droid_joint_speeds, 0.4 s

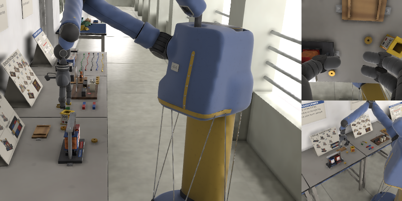R joints 127 35 -128 109 -66 24 -74, 739 -222 156, -1 1 -100, -60 -80 0, 40, tips 0 -32 159, 15 30 160, -15 29 160. Torso joints 626. Base. Camera 1590 1278 780, -65 -69 -33, -74 68 4

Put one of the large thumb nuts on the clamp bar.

[-0.11, 0.13, 0.01, 0.06, -0.02, -0.14, -0.76, 0.74, 0.000, 0.000, 0.000, 0.000, 0.000, 0.000, 0.000, 0.000, 0.000, 0.000, 0.000, 0.000, 0.000]
